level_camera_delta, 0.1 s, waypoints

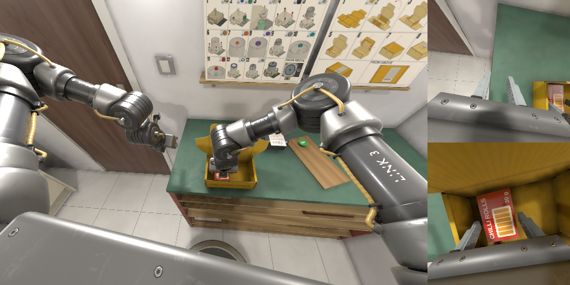R 38 586 326, 1 96 29, 100 0 -4, 81. L -191 487 406, 10 86 50, 98 -1 -19, 35. Base. Camera 625, 0 76 65, 100 0 0

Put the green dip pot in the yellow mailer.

R521438494 L500500499 B500500500
